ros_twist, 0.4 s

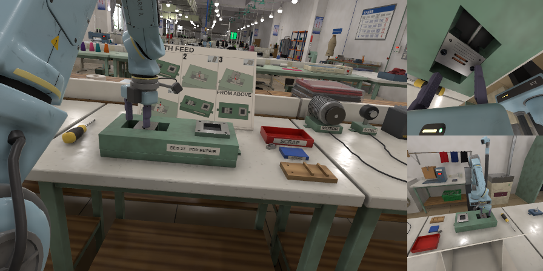R 561 -23 81, 1 -1 -100, -62 -78 0, 66. Base. Camera -56 -173 298, 93 -1 -36, 3 -100 8

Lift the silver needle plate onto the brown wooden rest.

twist: {linear: {x: -0.005, y: -0.008, z: 0.001}, angular: {x: 0.00, y: 0.00, z: 0.00}}
gripper: {position: 0.066}
cmd_vel: {linear: {x: 0.000, y: 0.000}, angular: {z: 0.000}}
